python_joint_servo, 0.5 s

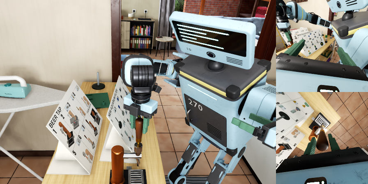R joints 128 -1 -82 59 -79 105 -140, 527 35 295, 0 0 -100, -40 92 0, 41. L joints 28 50 41 134 -33 80 -40, 258 268 376, 3 -100 -7, -98 -1 -21, 110. Torso joints 447. Base. Camera 904 540 783, -51 -71 -48, -82 57 4
right.servo_j([2.241, -0.023, -1.437, 1.034, -1.379, 1.828, -2.452])
right.gripper.move(0.041)
left.servo_j([0.491, 0.877, 0.708, 2.331, -0.581, 1.389, -0.690])
left.gripper.move(0.110)
torso.move(0.447)
base.move(0.000, 0.000, 0.000)

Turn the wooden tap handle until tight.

right.servo_j([2.265, -0.024, -1.471, 1.028, -1.343, 1.808, -2.168])
right.gripper.move(0.026)
left.servo_j([0.494, 0.880, 0.710, 2.330, -0.578, 1.388, -0.688])
torso.move(0.446)
